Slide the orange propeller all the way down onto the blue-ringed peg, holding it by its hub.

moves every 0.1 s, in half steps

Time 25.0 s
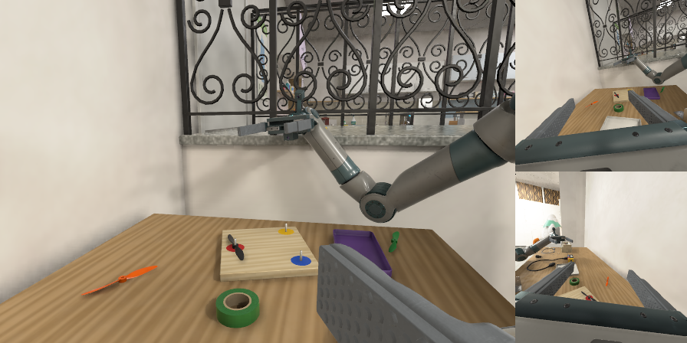C510 R502506426444507417418506556128e593562455 L489512268479507598598505521128e576551204

R502498499 L503498501
hold
R498498496
R494498490499498498500
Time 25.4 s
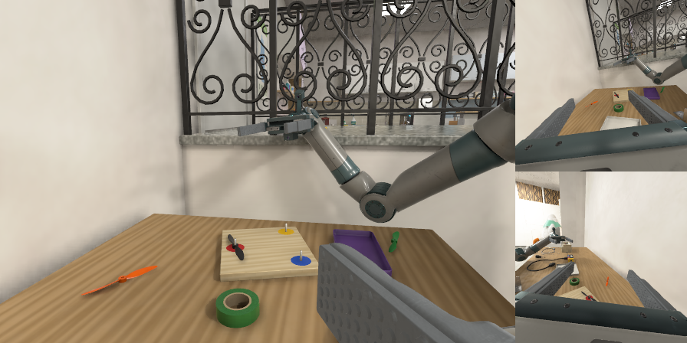C510 R502506426444507417418506556128e593562455 L489512268479507598598505521128e576551204

R487498479500498496500
R481498469499498492500 L502498499
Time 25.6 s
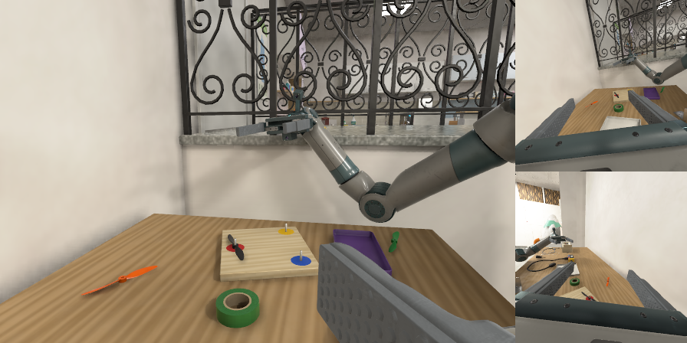C510 R501506425445508417417507556128e592562455 L489512268479507598598505521128e576551204

R474498459498498490500e479486496
R466498449499496487500e476484495
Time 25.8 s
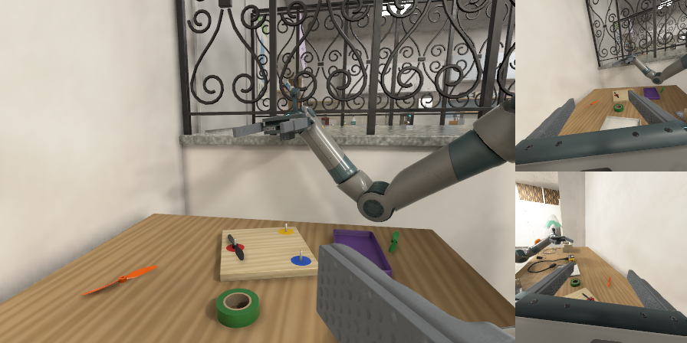C510 R500506422445508417417509555128e590561454 L489512268479507598598505521128e576551204

R462500440499496487500e470478495
R456502431500496485500e466476490
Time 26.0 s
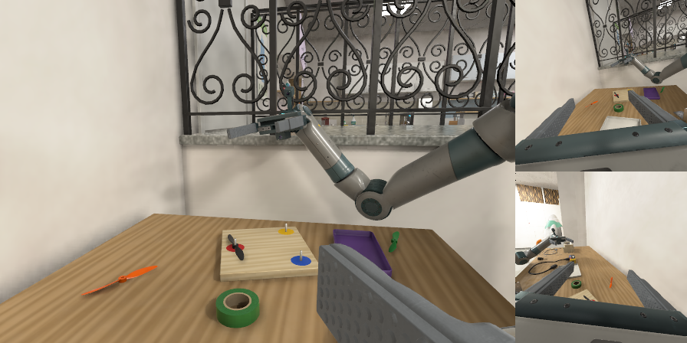C510 R496506417447511416417513554128e588559454 L489512268479507598598505521128e576551204

R454504421502496484500e463474489
R451506414503496481500e458470487
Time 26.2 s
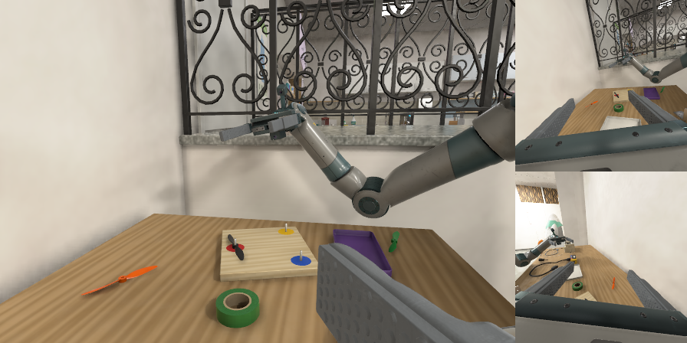C510 R493507412448513415417516553128e585557453 L489512268479507598598505521128e576551204

R450508406502498480500e455468486
R448510400504498479500e453464485
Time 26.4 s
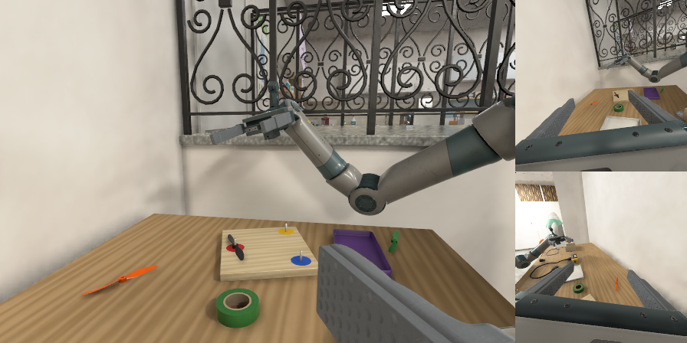C510 R487507403451517415417522552128e582554452 L489512268479507598598505521128e576551204

R448516396506498478500e453460485
R450520391508500477500e450454484
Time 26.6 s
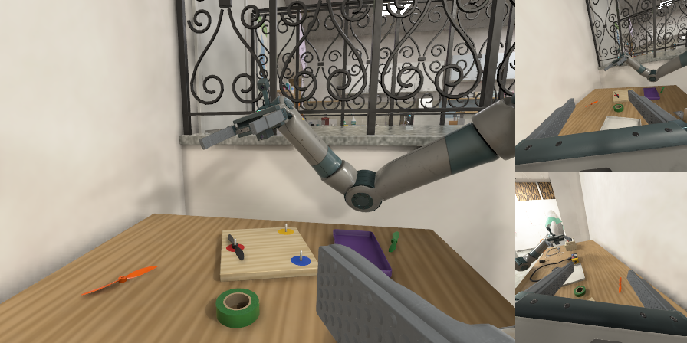C510 R482509394453522415418526552128e577551451 L489512268479507598598505521128e576551204

R452526390510502476500e452452483
R454530389512502478500e451450481
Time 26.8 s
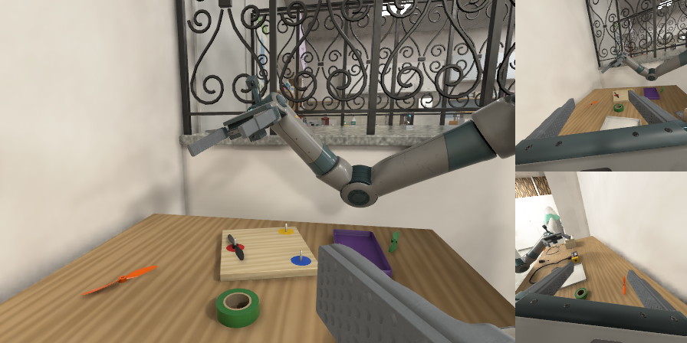C510 R478511384455527415420530552128e574547450 L489512268479507598598505521128e576551204

R455536391514504477500e451446481
R456542395515506479500e453444481
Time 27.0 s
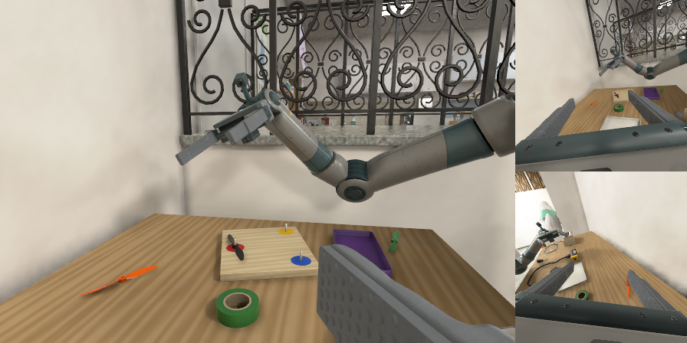C510 R474514375456533417423534554128e569543448 L489512268479507598598505521128e576551204

R461548399518508480500e455442480
R464554409518510482500e457442481
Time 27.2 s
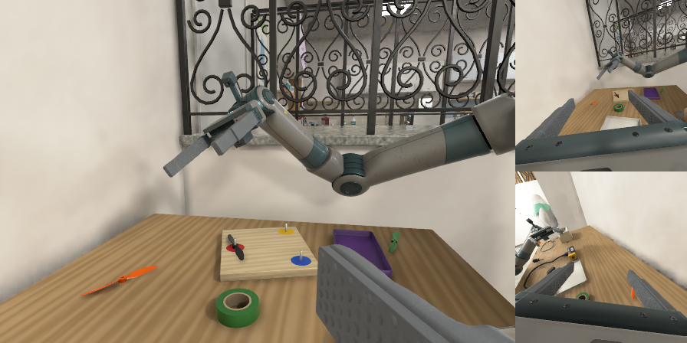C510 R470518366457540419426536557128e566538446 L489512268479507598598505521128e576551204

R466558419521512483500e457438481
R466562429522514485500e460436482
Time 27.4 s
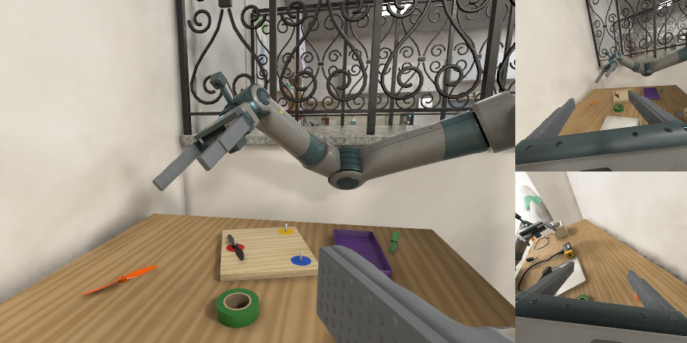C510 R467523358457547423430536561128e562533445 L489512268479507598598505521128e576551204

R465562441523514488500e461434479
R466564454522516491500e466438480
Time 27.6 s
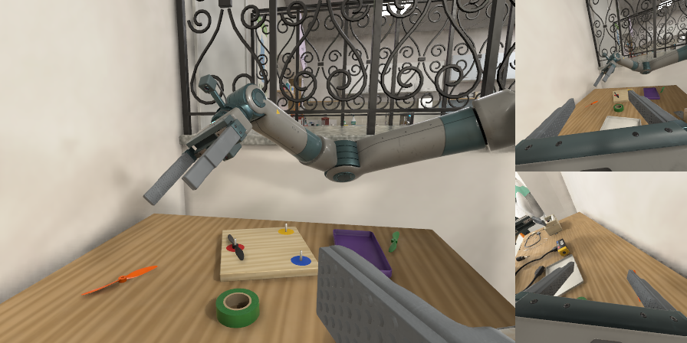C510 R464528353456554428434535566128e559527444 L489512268479507598598505521128e576551204

R467564466523516493500e468436481
R467564479524516495500e473438483
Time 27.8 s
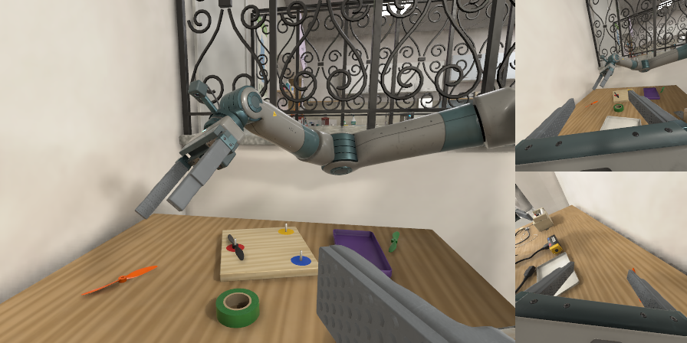C510 R462533350455558432437533570128e556522442 L489512268479507598598505521128e576551204

R468560491523516497500e473436483
R468556502522518500500e479442485
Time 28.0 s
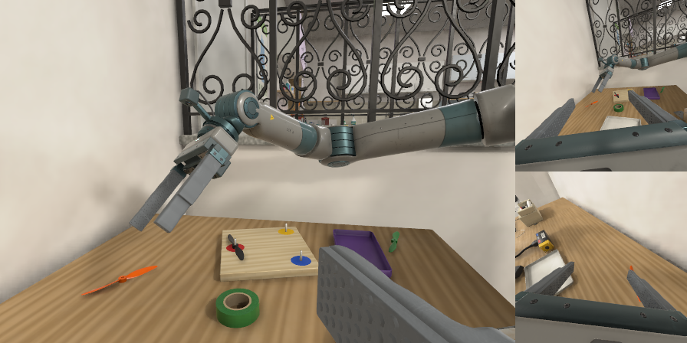C510 R458539347452564440441528576128e554517441 L489512268479507598598505521128e576551204

R468552516522518500500e480444484
R469546524520516502500e480446482
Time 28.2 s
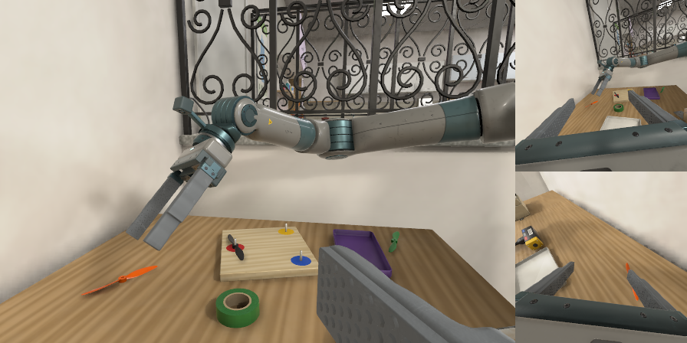C510 R455544348449568447446523581128e553512440 L489512268479507598598505521128e576551204

R469540530520516502500e486446486
R471536534519516503500e488450488
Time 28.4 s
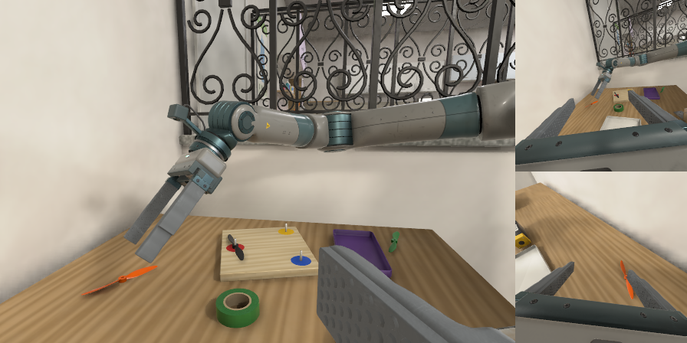C510 R452548350447571453449518584128e551507439 L489512268479507598598505521128e576551204

R472530537517514504500e488454486
R473524539515512505500e490460487
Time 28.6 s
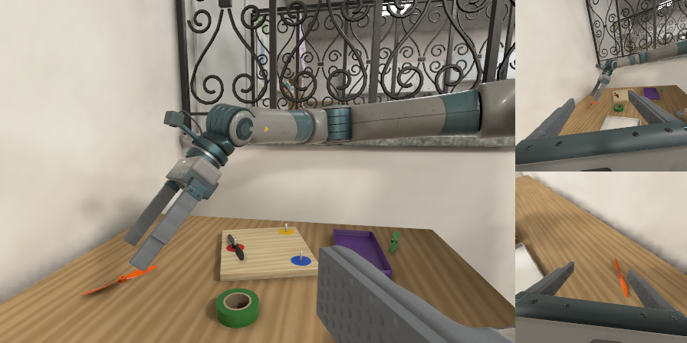C510 R450551353444572459453513587128e551503438 L489512268479507598598505521128e576551204

R474518541515512505500e493464488
R477514540513510505500e494468490
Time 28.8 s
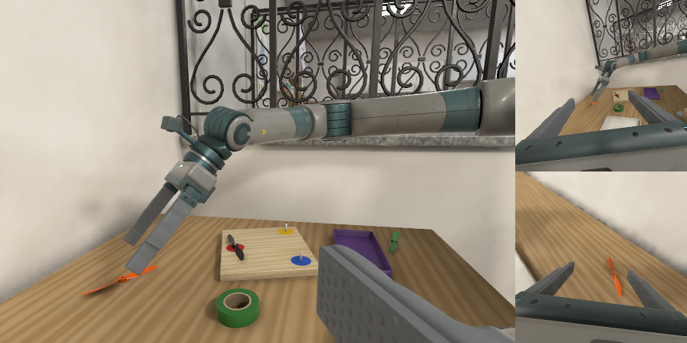C510 R447553356442573464456508589128e550500438 L489512268479507598598505521128e576550204

R481510538511510506500e494474492
R484506535509508505500e494474492
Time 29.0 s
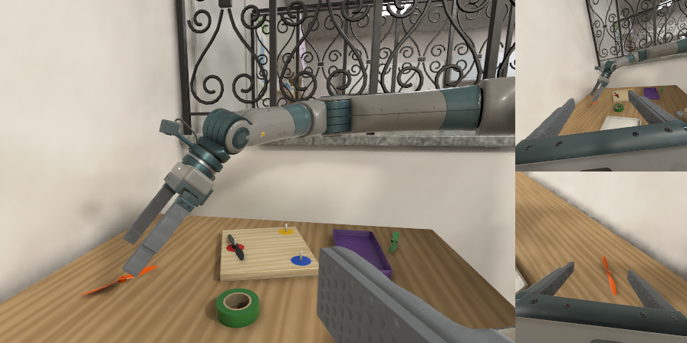C510 R446554359440573468458505590128e550497437 L489513268479507598598505521128e576551204

R488504529508506503500e498478494
R492502523505504502500e494484492
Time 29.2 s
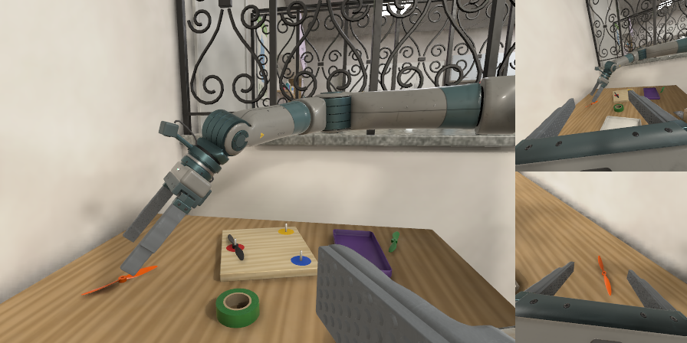C510 R444555362438573471460502592128e550495437 L489512268479507598598505521128e576551204

R495502515
R499500507503502501500
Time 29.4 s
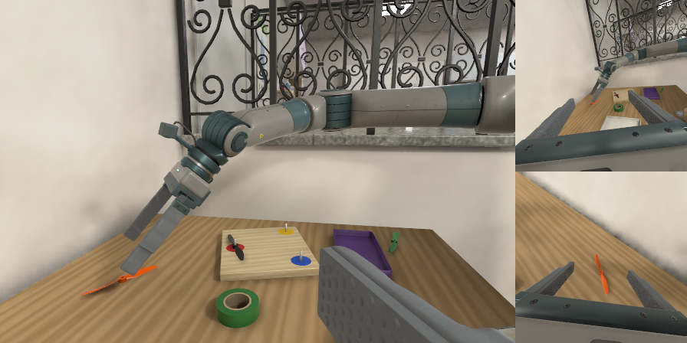C510 R443555364438573473461501592128e550494437 L489512268479507598598505521128e576551204

R502498504
hold
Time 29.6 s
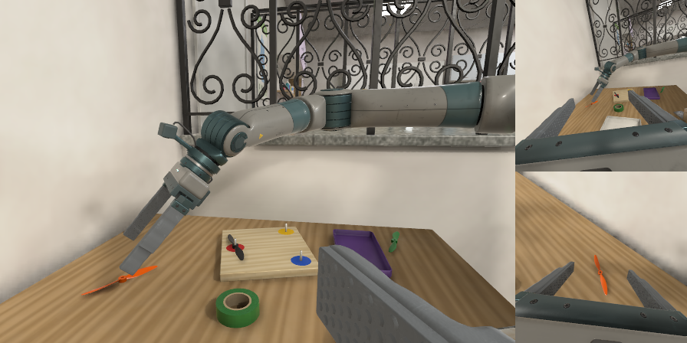C510 R443556364437573474461500592128e549493437 L489512268479507598598505521128e576551204

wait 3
R503496503
R505496502
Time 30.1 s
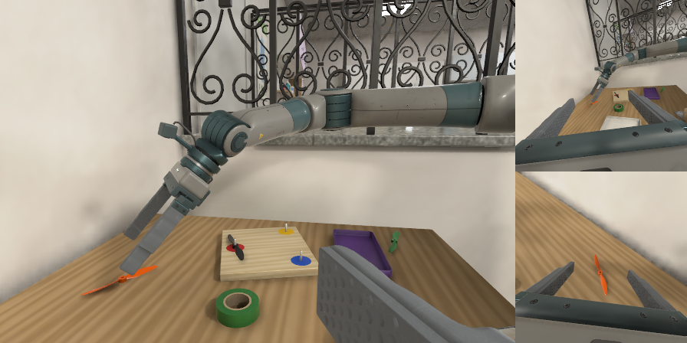C510 R443555364437573474461500592128e549493437 L489512268479507598598505521128e576551204

hold
hold
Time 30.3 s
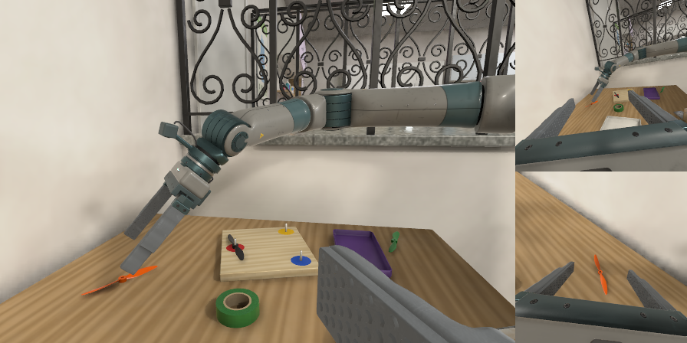C510 R443555364437573474461500592128e550493437 L489512268479507598598505521128e576551204

hold
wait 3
R496508502500500500460
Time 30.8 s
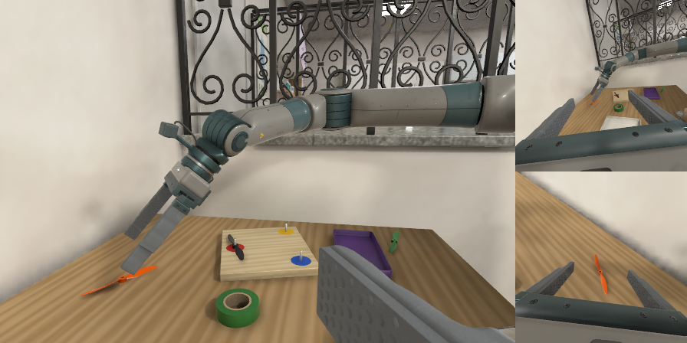C510 R443555364437573474461500592128e550493437 L489512268479507598598505521128e576551204

R491520499500500500460
R484538494498500501460
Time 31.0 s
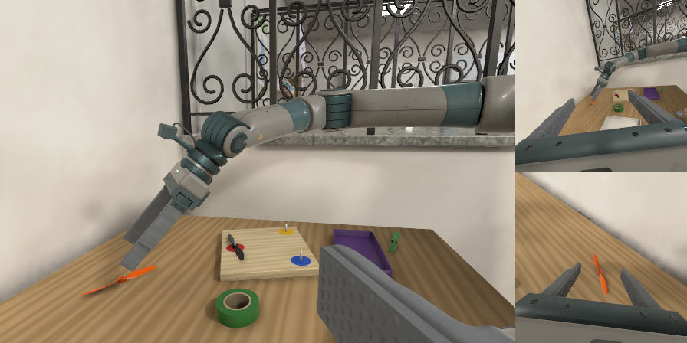C510 R442557364437573474461500592088e549494436 L489512268479507598598505521128e576551204

R479548491498500501460
R482546492500500500460
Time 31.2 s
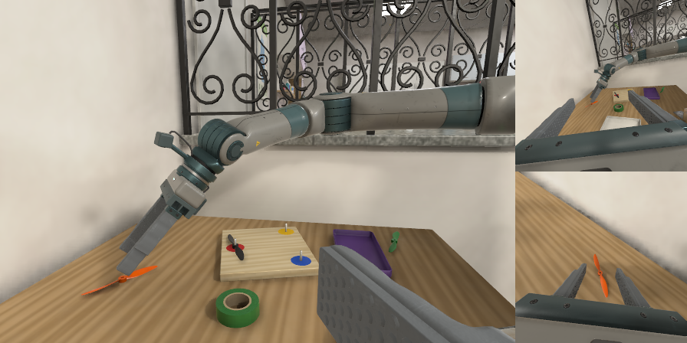C510 R441561363437573473461500592055e548497434 L489512268479507598598505521128e576551204

R485536495500500500479
R492524497
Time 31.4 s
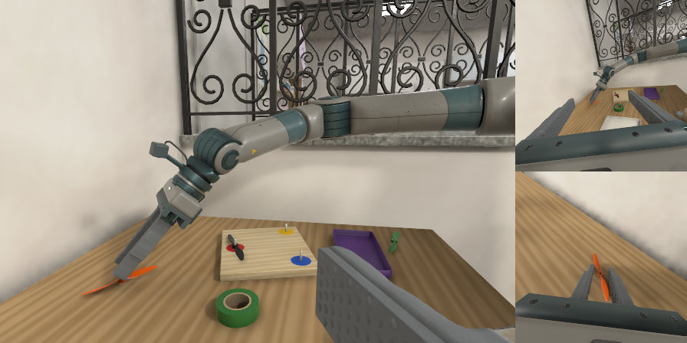C510 R439564362438573474461500592034e548499432 L489512268479507598598505521128e576551204

R497514499
R498504501
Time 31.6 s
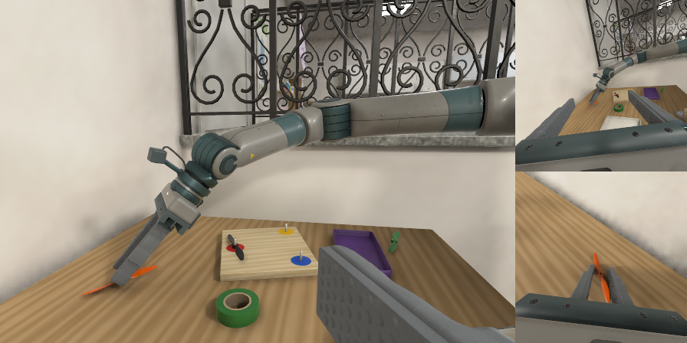C510 R438566362438574473461500592034e547500431 L489512268479507598598505521128e576551204

hold
hold
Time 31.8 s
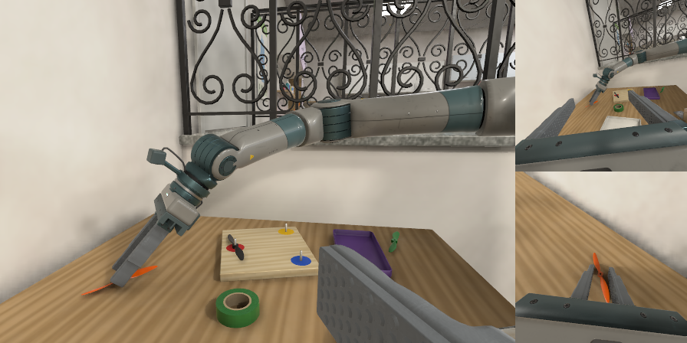C510 R438566362438573473461500592034e547501431 L489512268479507598598505521128e576551204

hold
R503498501501500502466
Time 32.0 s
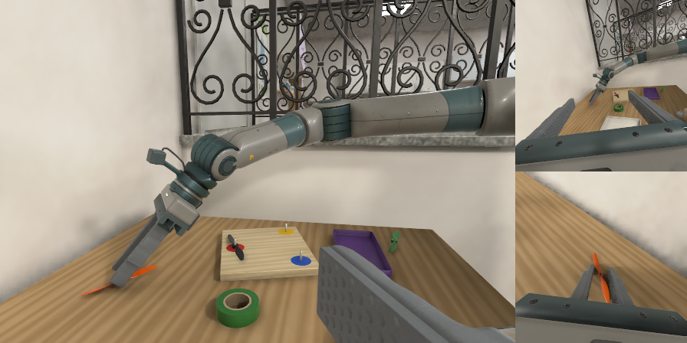C510 R438566362437573473461500592034e547501431 L489512268479507598598505521128e576551204

hold
hold
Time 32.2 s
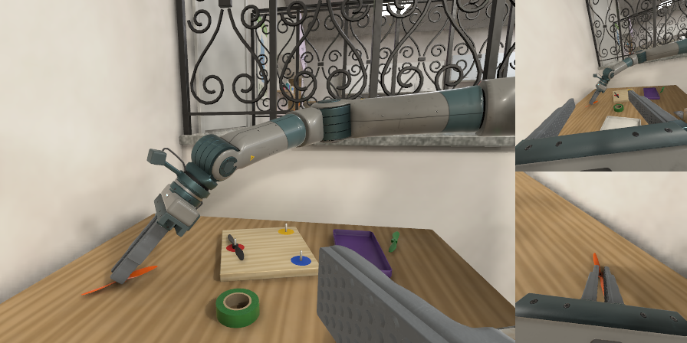C510 R438566362437573474461500592012e547501431 L489512268479507598598505521128e576551204

hold
R503490503
R503472503
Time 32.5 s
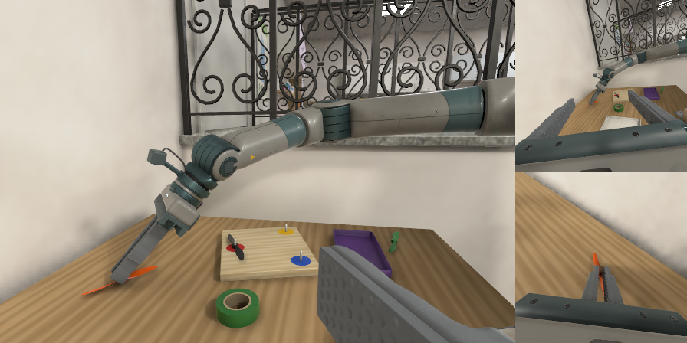C510 R438566362437573474461500592012e547501431 L489512268479507598598505521128e576551204

R507446501500504500500
R516416502500510500500
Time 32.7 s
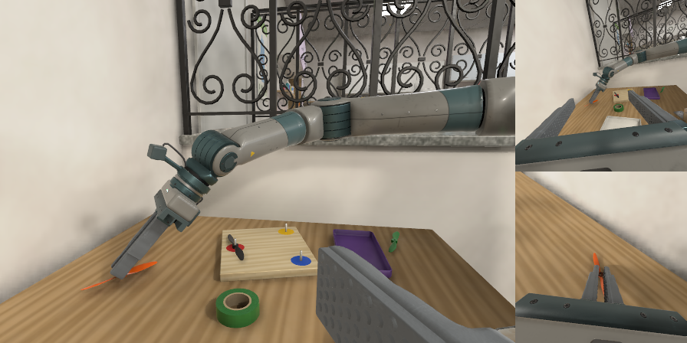C510 R438563362437573474462500592012e547499432 L489512268479507598598505521128e576551204

R540406498500516500500e508440518
R576414495499522498500e515434531
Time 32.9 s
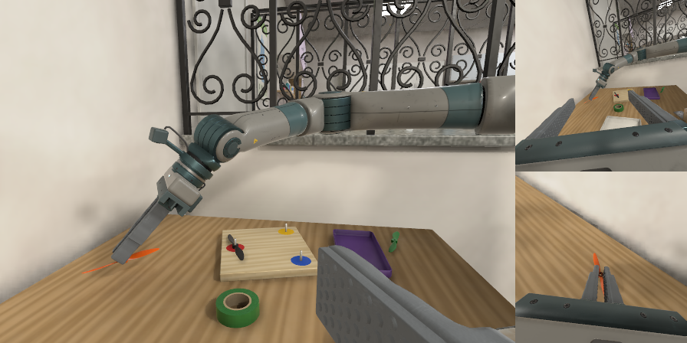C510 R440555362436573477465500594012e548494433 L489512268479507598598505520128e576551204

R607440492499528498500
R629468492499530498500
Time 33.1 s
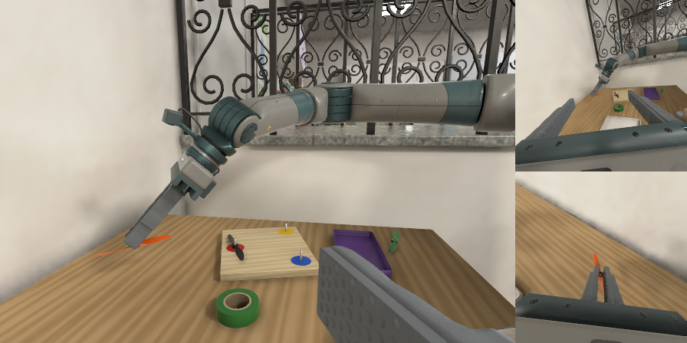C510 R448549361434573481472500596012e550488437 L489512268479507598598505520128e576551204

R637488491500530500500
R641496489500530500500e509488516
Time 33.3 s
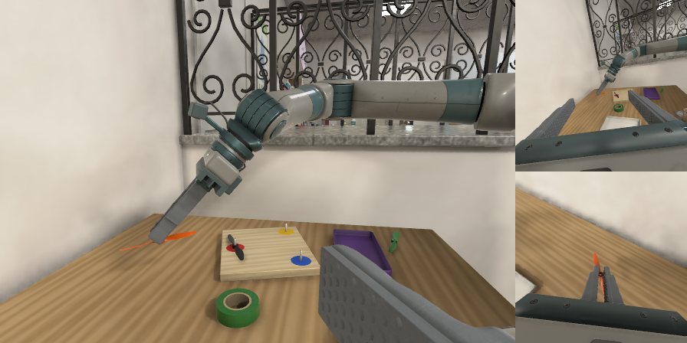C510 R459548360433573487481500598012e551487440 L489512268479507598598505520128e576551204

R640498488500532500500e502492504
R642500489501532497500e495488487
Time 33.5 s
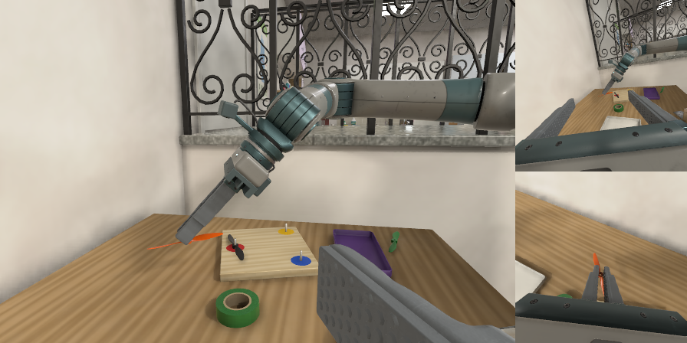C510 R468547360432573491487500599012e552486441 L489512268479507598598505520128e576551204

R642502489501532497500e490498480
R642504489501532497500e484502466
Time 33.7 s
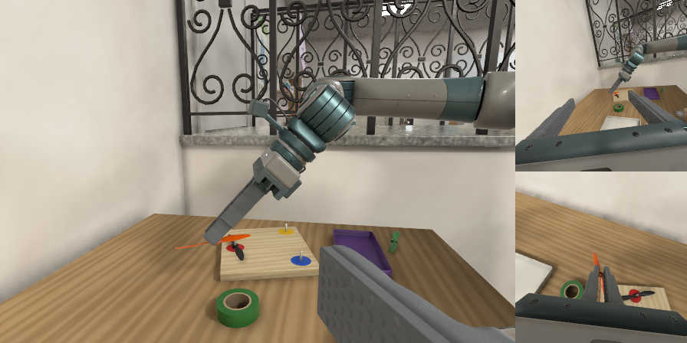C510 R480547359431573497496500600012e551485440 L489512268479507598598505520128e576551204

R641508489501532497500e479504461
R639514490502530499500e475506445
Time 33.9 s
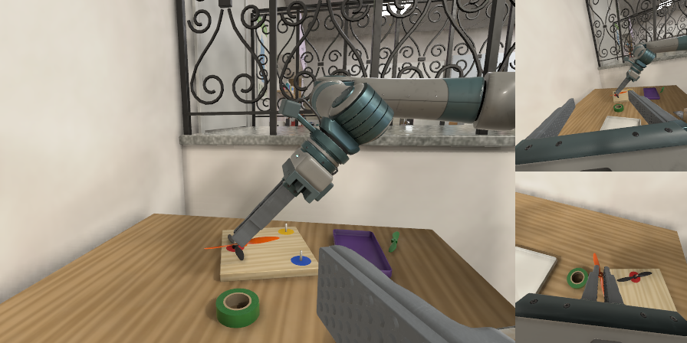C510 R491548358432573503505500600012e550485437 L489512268479507598598505520128e576551204

R624518492502526499500
R603520492502520499500
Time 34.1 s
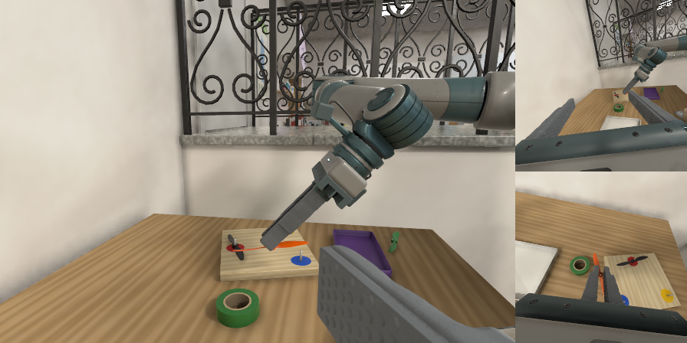C510 R505549356432573510515500599012e548486433 L489512268479507598598505520128e576551204

R573516494
R549512497
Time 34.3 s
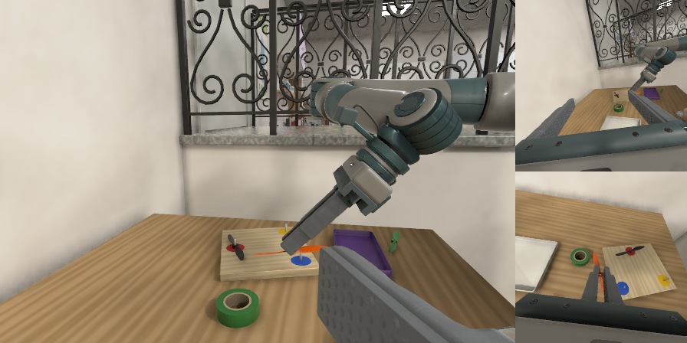C510 R511550356433573513519500598012e547488430 L489512268479507598598505520128e576551204

R527508497
R513504501499502498500
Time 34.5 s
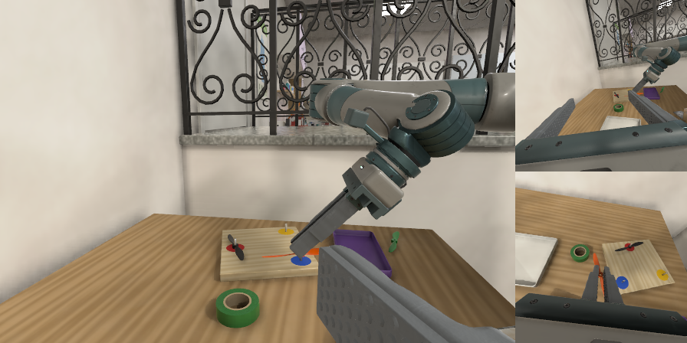C510 R514551356433573514520500598012e546488428 L489512268479507598598505520128e576551204

hold
hold
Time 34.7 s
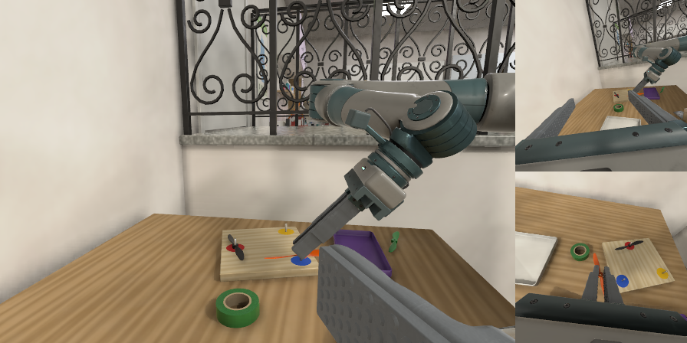C510 R515552355433573514521500598012e546489428 L489512268479507598598505521128e576551204

hold
R503498501
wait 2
R503500512
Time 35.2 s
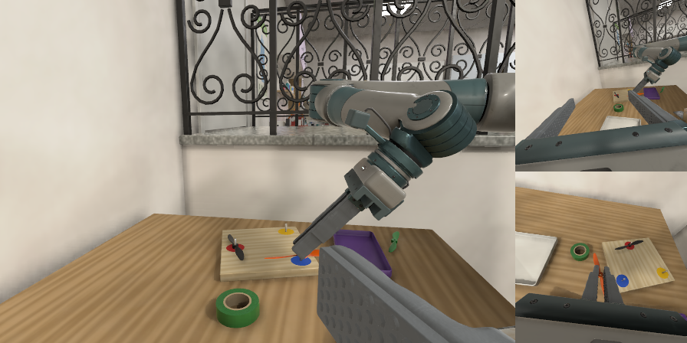C510 R515552355434573514521500598012e546489428 L489512268479507598598505521128e576551204

R505502524
R506504541
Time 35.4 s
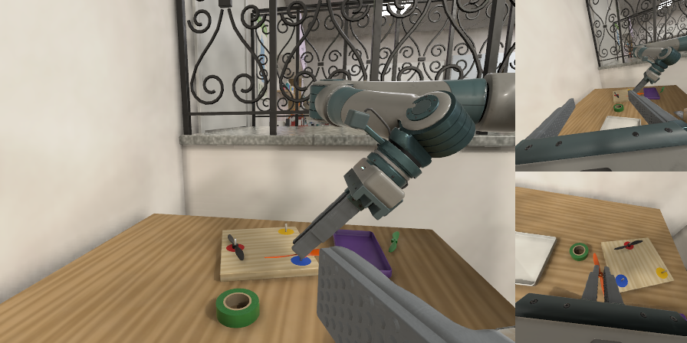C510 R515552356434573514521500598012e547489430 L489512268479507598598505521128e576551204

R509506553e521500552
R510508561e526500558
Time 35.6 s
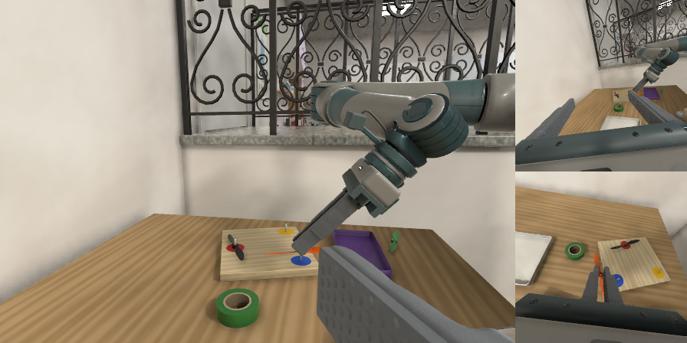C510 R516553361434573514521500598011e548489434 L489512268479507598598505521128e576551204

R511508563e529498559
R508510557
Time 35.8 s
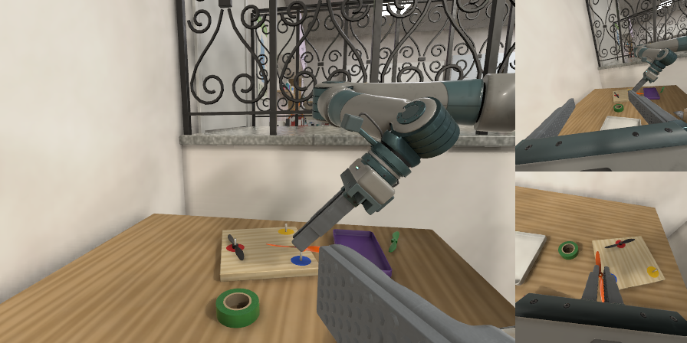C510 R517553366433573514521500598011e551489439 L489512268479507598598505521128e576551204

R507514549
R506516534
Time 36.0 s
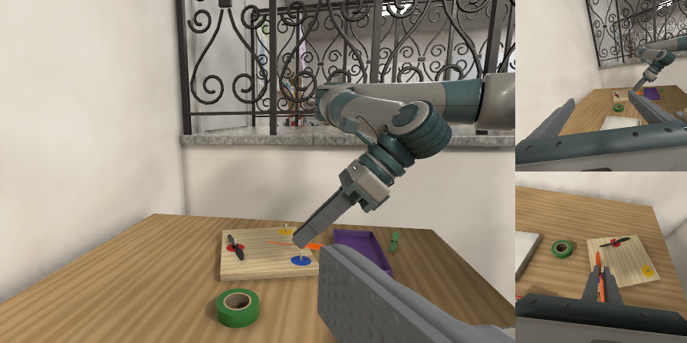C510 R517554370434573514521500598011e553489443 L489512268479507598598505521128e576550204

R504514520
R504512509
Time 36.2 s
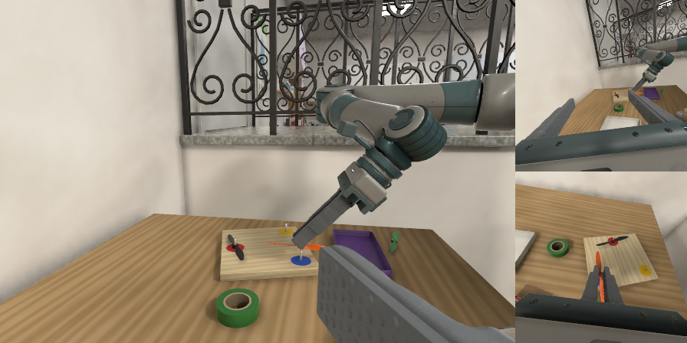C510 R517556372434573514521500598011e554490446 L489512268479507598598505521128e576550204

R502510504
R501510502
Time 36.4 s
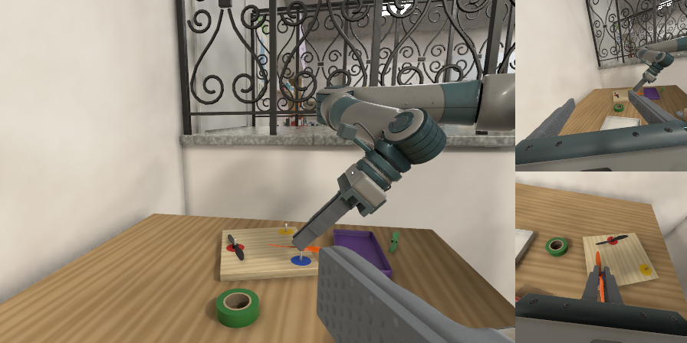C510 R517557373434573514521500598011e554491446 L489512268479507598598505521128e576550204

R501510502
hold
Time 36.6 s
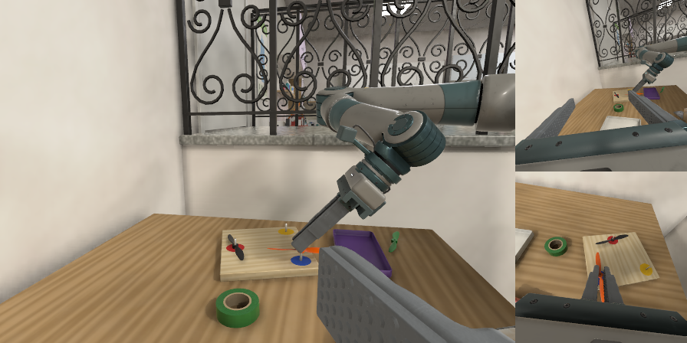C510 R517558373434573514521500598011e554492446 L489512268479507598598505521128e576550204

hold
hold
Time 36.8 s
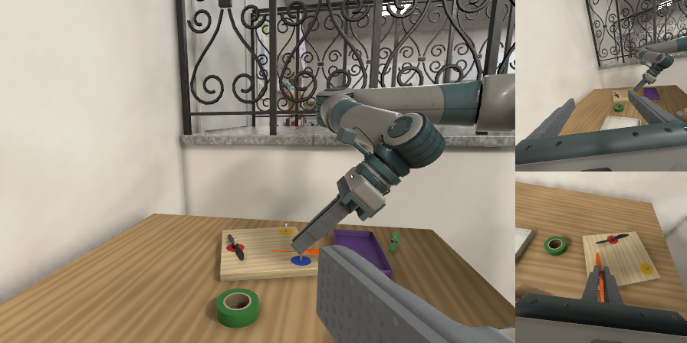C510 R517558373434573514521500598011e554492446 L489512268479507598598505521128e576550204

hold
R503506501
R503512501
